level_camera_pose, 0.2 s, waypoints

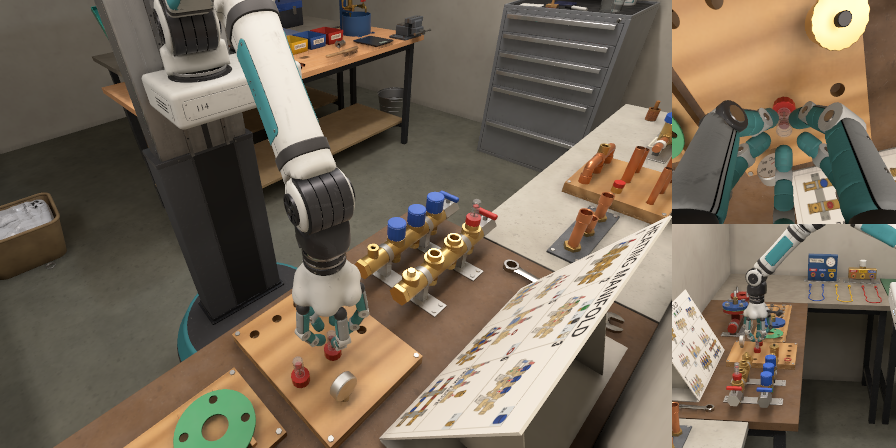R -34 519 395, 0 100 0, 86 0 -51, 27, tips 0 -22 147, 20 -7 147, 12 17 147, -13 17 146, -20 -7 147. Base. Camera 585, -3 61 79, 100 5 0
R492630349500600500586500449027t500500500i500500500m500500500r500500500l500500500 B500500500

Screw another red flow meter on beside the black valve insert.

R492633349500600499586500449017t500506500i495502500m497496500r503496501l506502500
